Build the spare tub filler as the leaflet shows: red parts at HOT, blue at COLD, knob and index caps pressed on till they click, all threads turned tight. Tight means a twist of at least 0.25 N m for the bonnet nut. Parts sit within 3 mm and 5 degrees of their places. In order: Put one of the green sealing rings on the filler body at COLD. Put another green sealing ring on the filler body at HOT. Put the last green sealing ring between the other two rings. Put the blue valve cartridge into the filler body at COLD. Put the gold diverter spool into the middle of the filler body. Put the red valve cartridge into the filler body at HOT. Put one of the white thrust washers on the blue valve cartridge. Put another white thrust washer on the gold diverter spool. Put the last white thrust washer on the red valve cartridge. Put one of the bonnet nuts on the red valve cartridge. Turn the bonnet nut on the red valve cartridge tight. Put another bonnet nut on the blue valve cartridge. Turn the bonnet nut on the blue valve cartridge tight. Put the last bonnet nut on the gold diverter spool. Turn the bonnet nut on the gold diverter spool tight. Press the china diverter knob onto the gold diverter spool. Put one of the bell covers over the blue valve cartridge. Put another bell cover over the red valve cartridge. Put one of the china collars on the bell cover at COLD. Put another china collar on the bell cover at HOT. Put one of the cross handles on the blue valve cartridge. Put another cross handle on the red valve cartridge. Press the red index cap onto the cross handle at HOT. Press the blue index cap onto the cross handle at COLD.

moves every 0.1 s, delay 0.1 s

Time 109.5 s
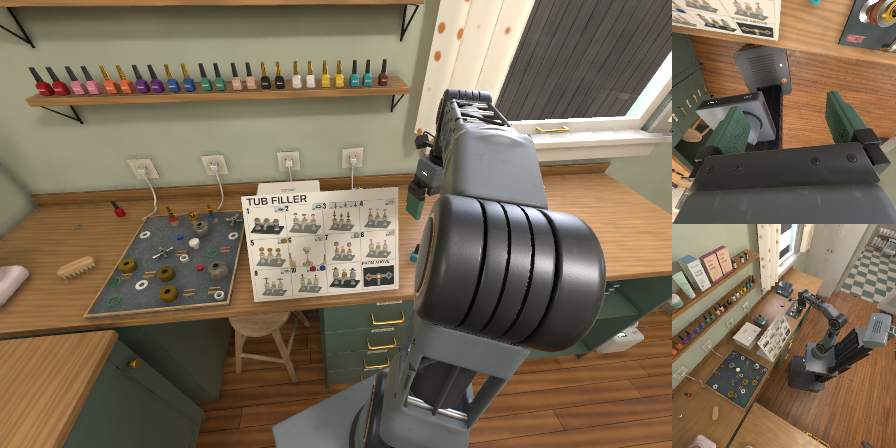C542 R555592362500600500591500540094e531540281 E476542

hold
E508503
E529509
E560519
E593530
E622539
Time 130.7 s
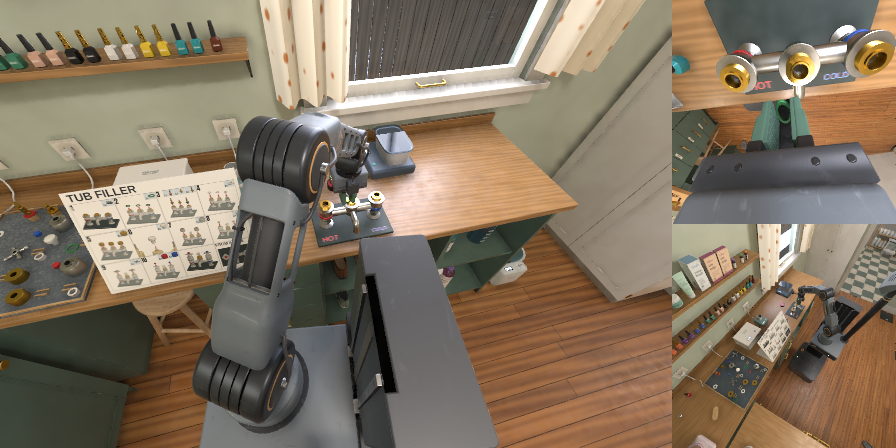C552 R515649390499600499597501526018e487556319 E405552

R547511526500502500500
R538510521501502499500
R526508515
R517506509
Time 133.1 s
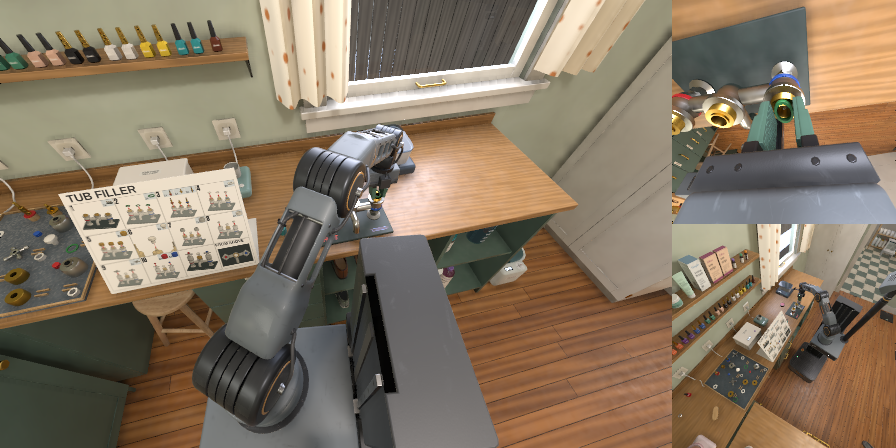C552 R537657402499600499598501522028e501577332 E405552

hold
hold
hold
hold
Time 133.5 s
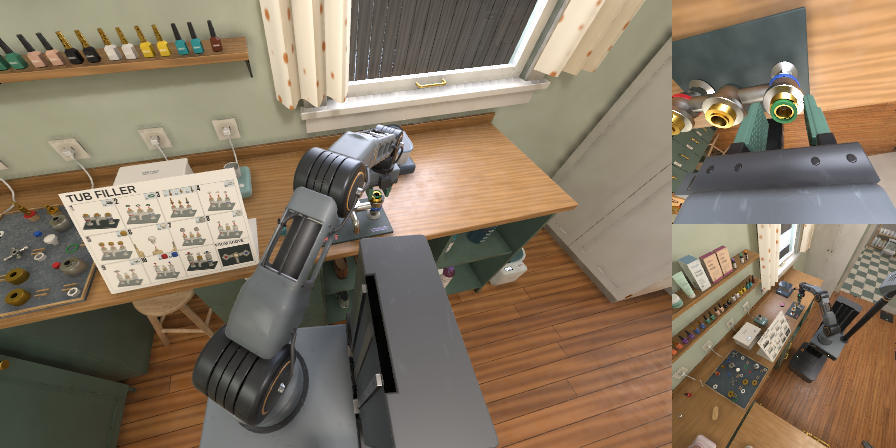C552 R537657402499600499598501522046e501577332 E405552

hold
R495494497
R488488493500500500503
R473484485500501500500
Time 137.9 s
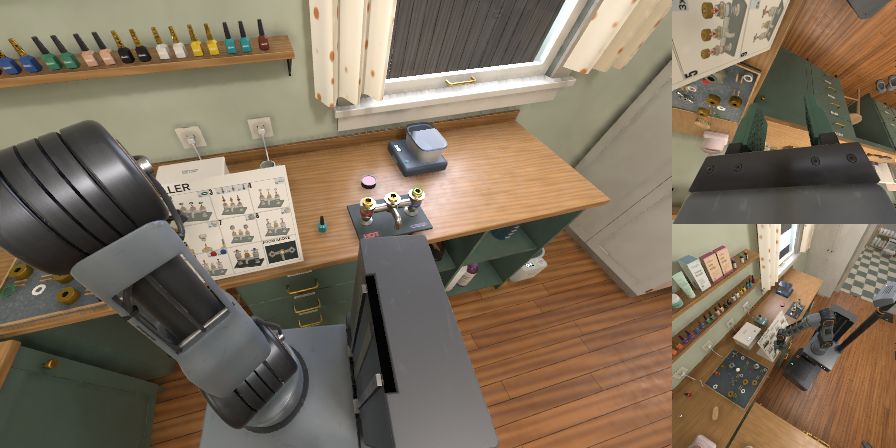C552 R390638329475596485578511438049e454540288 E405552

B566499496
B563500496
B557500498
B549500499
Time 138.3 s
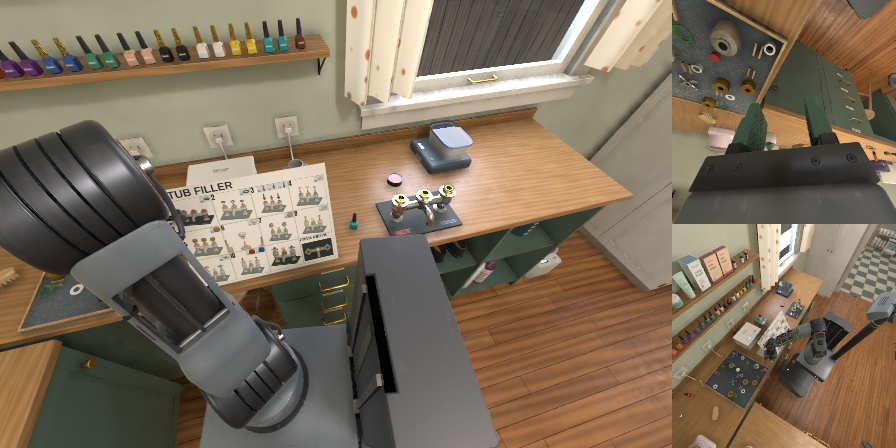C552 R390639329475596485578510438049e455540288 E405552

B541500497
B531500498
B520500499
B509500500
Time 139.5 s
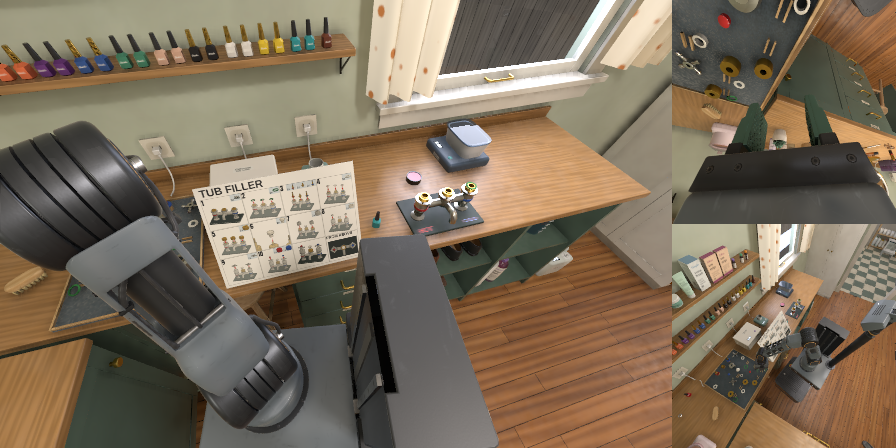C552 R384641328475596486577510437049e448541289 E405552

R445523499500504501500
R440524499500505502500
R438525499499505502500
R438525499499505502500
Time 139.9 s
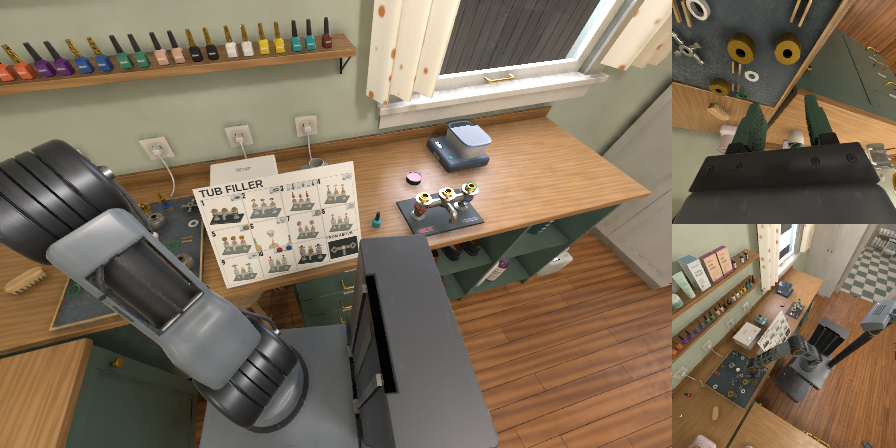C552 R360651328473595486573511432049e432550296 E405552

R438525500500506502500
R438524501500506503500
R439524501499505503500
R441524502499505502500
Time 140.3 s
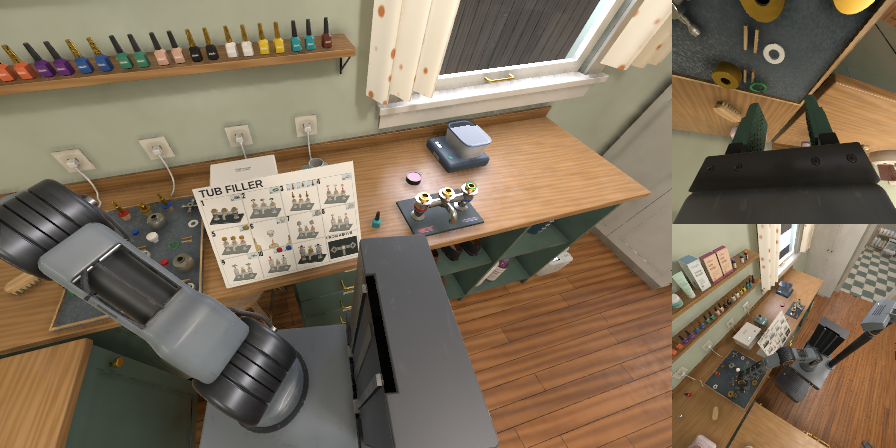C552 R334661329470595488567512427049e414567300 E405552

R450524502500505502500
R461523502500504502500
R476519501
R489515501
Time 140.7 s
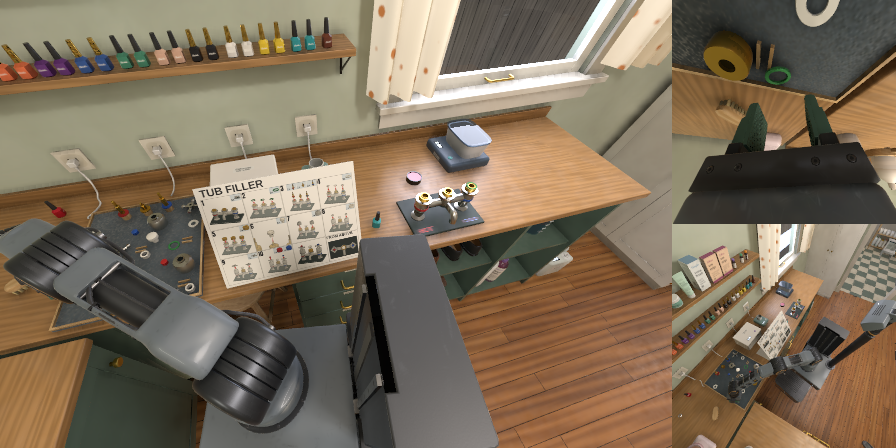C552 R315671329468594489562512423049e402589301 E405552

R496508501
hold
hold
hold
hold
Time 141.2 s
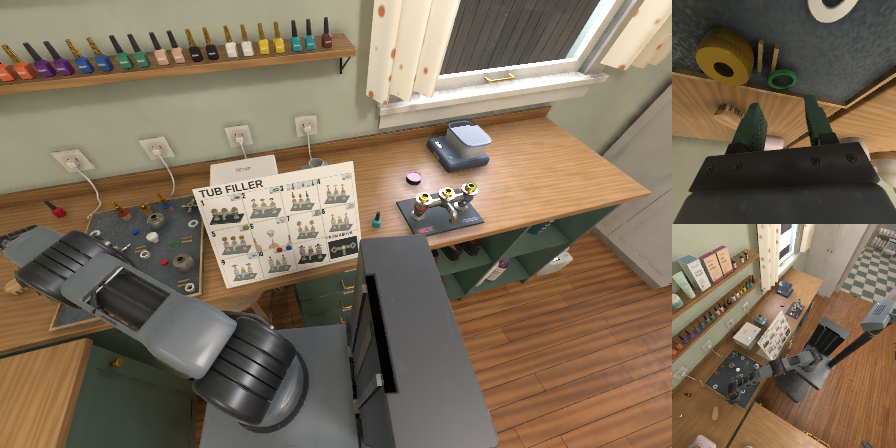C552 R313674330467594489562512423049e400595302 E405552

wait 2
R500506500500501499500
R501511500
R500514500500500499500
R500512501
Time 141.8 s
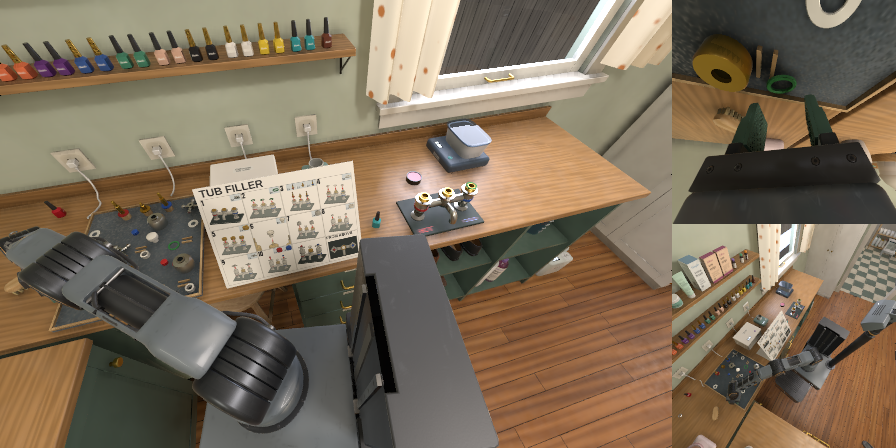C552 R313677330468594489562512422049e400597302 E405552

R500511500
R500508500
R500506500
hold
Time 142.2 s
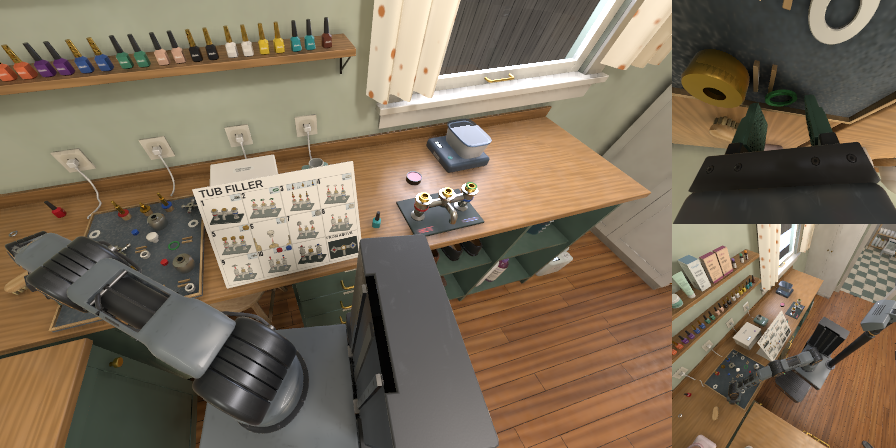C552 R313681330468594489562512422049e399601302 E405552

hold
R500501500501500500467
hold
R500501501
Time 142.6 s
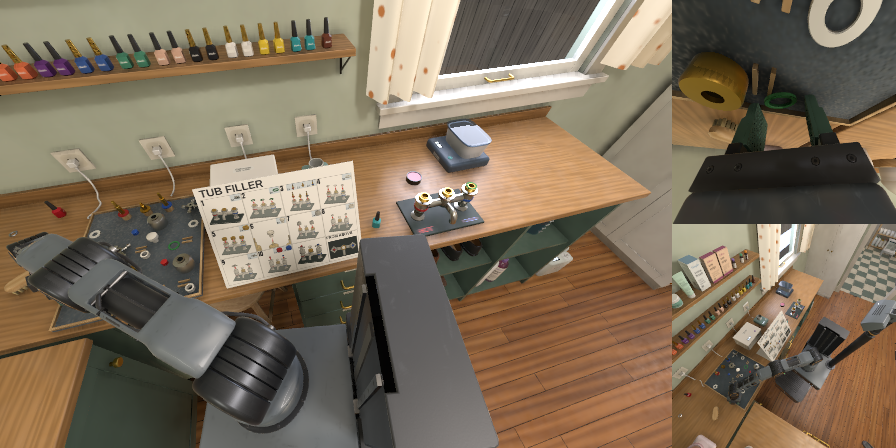C552 R313682330469594489562512422049e399601302 E405552

hold
hold
hold
hold
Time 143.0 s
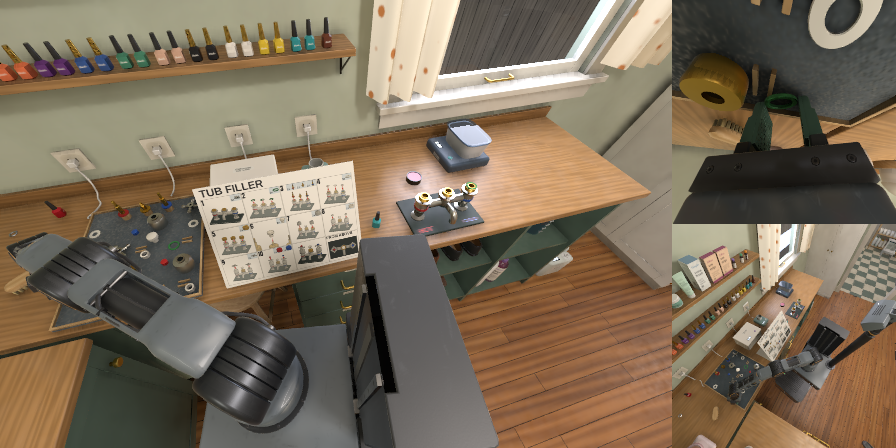C552 R313682330469594490562512422032e399601302 E405552

hold
hold
R500500499
R500500499500500500497
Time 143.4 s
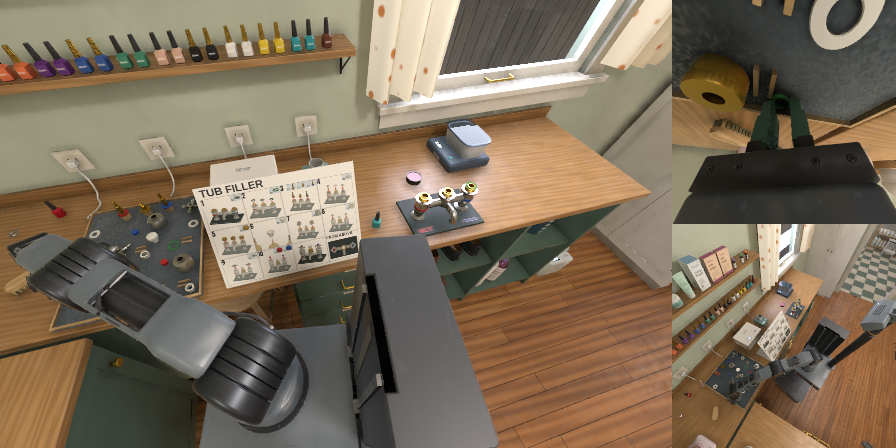C552 R313682330468594490562512422018e399601302 E405552

hold
hold
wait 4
R504492500500499500500
R510483500499497500500
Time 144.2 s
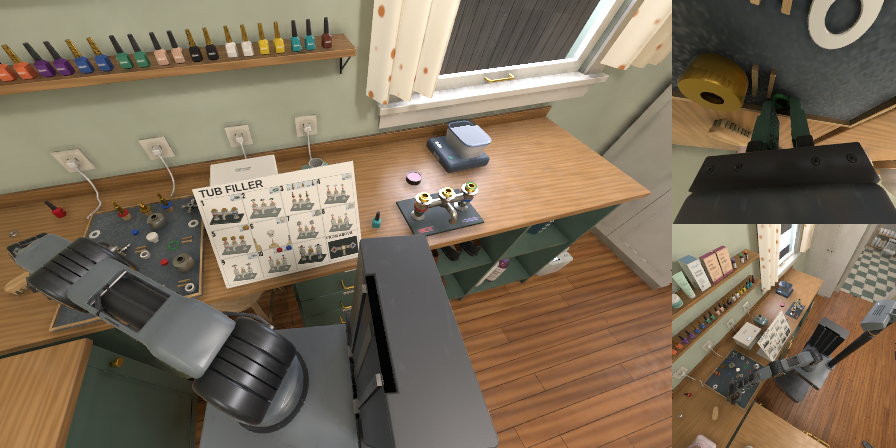C552 R313682330469594490562512422017e399601302 E405552

R527476500499491500500
R544475499498485500500
R555471499498481500500
R559470499498479500500
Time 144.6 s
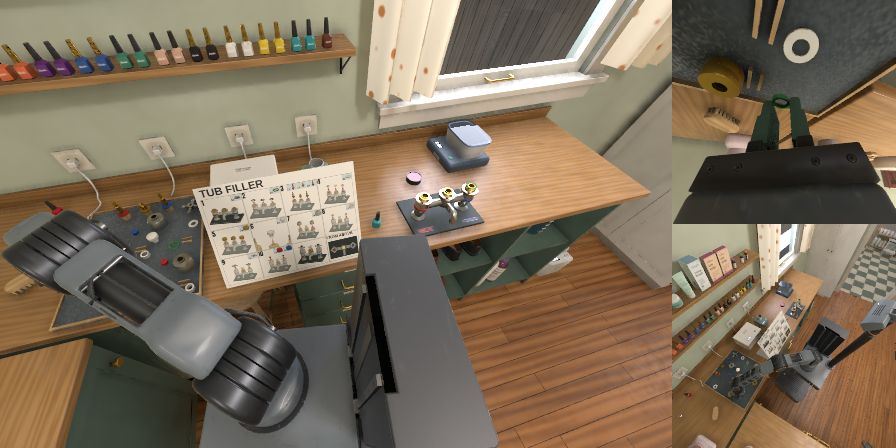C552 R327672329470594483573511433017e405585303 E405552

R561469499498479500500
R562469499497479499500
R562469499497479499500
R562469499498478499500
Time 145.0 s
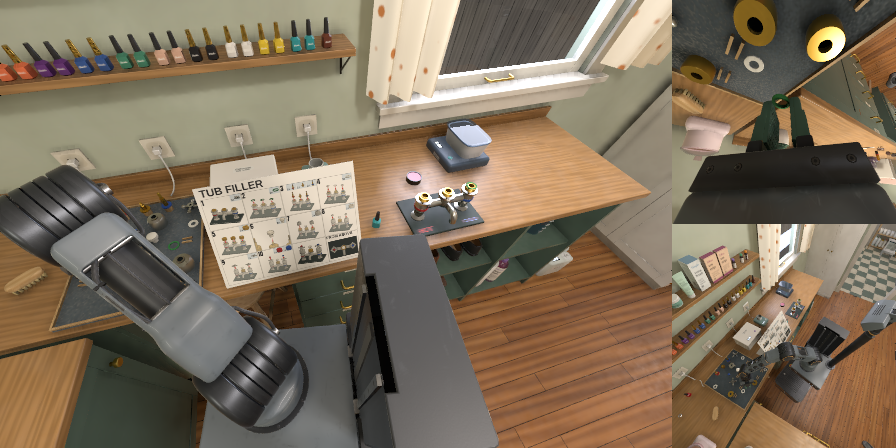C552 R349660329475593474588511454017e419564303 E405552

R562469499498478498500
R563470499498479498500
R563471501498480498500
R564471503498480498500
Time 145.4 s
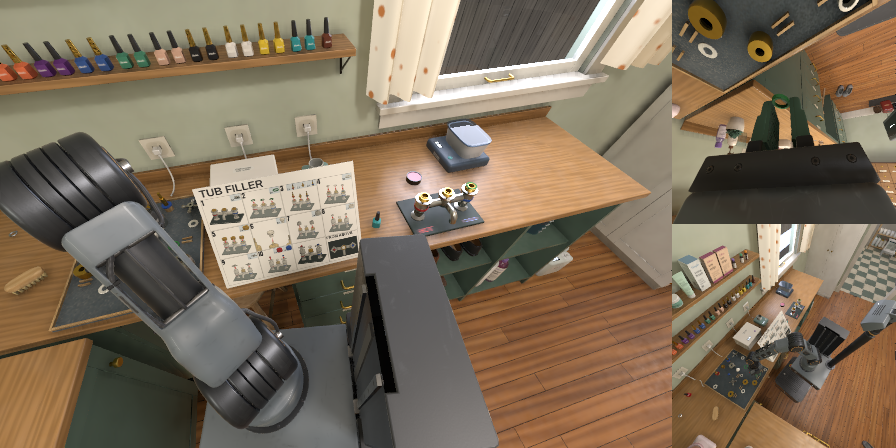C552 R379645328486592464599509486017e435551300 E405552

R564473506498481498500
R564476508498482498500
R565478511498483498500
R565479514498484498500
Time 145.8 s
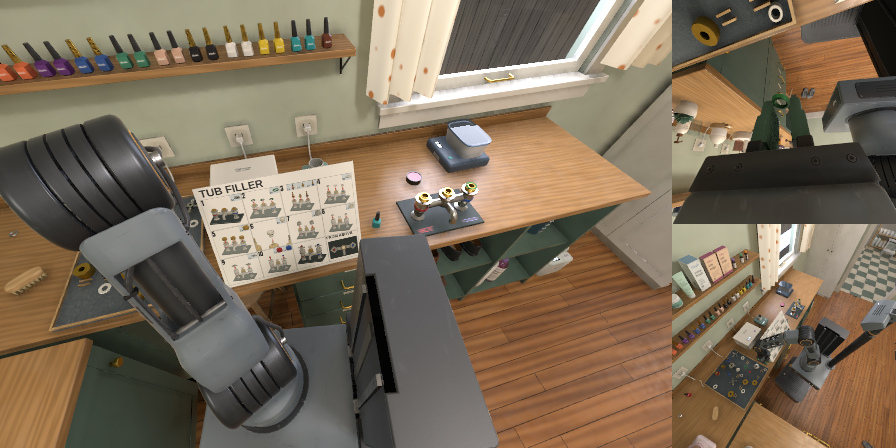C552 R406634330498592460599508513017e449543295 E405552

R565482517499486498500
R565484519499487498500
R565486521499488498500
R564487523499490498500
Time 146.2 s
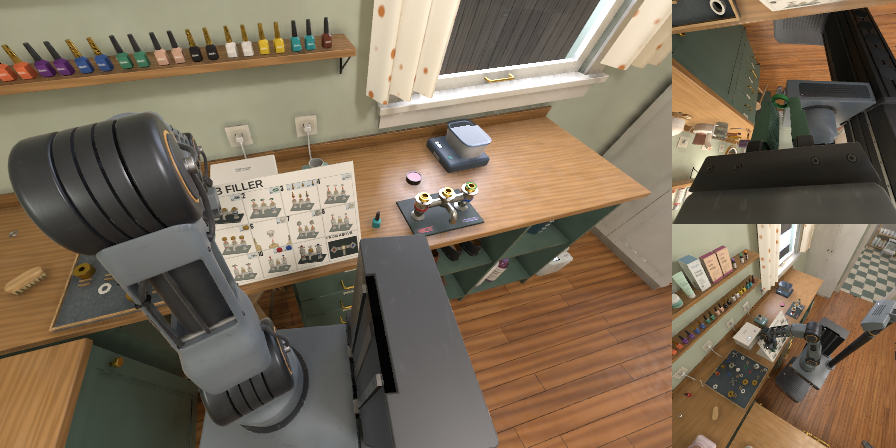C552 R433627337506591459594508532017e459539291 E405552

R564488524500490498500
R564489525500490498500
R564490525500491498500
R564490525500491498500
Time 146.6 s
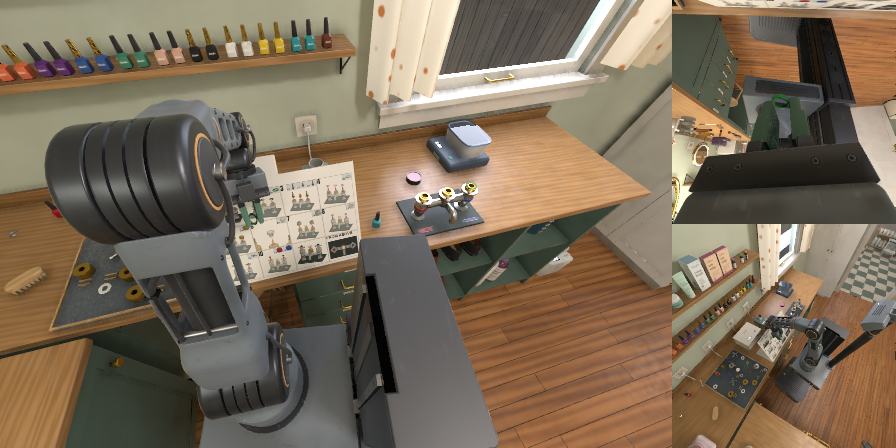C552 R460622347513591460589507545017e465539292 E405552

R565489525500490498500
R564489525499490498500
R564490525499491498500
R565490526500491498500
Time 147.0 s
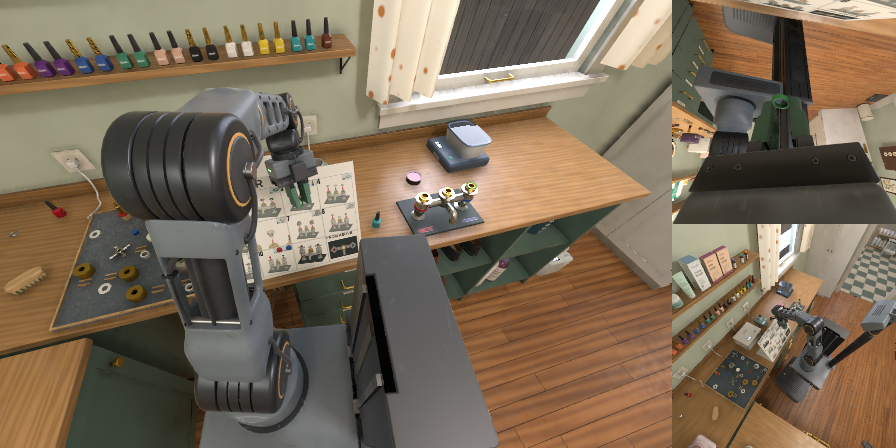C552 R487618357519590461582507557017e471541297 E405552

R565492526500489498500
R565496526500488498500
R564502528500487498500
R564507529500486497500
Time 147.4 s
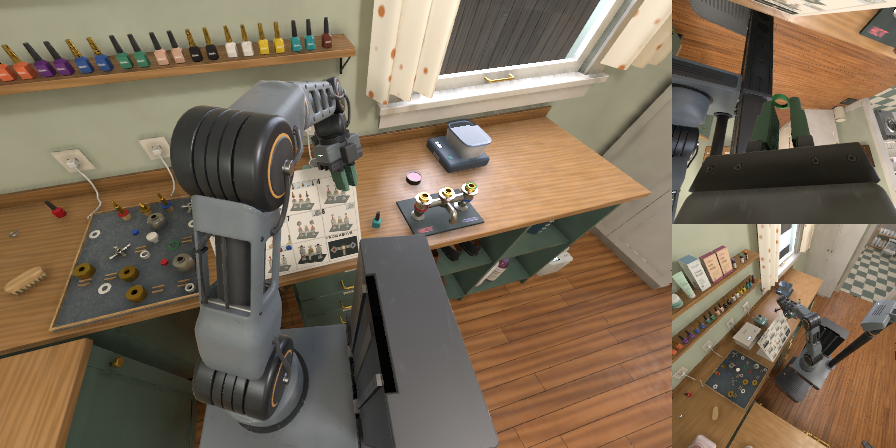C552 R514615368526590465572506569017e478545306 E405552

R562514530500484497500
R561519530501482498500
R559526530501481498500
R556531531501480497500
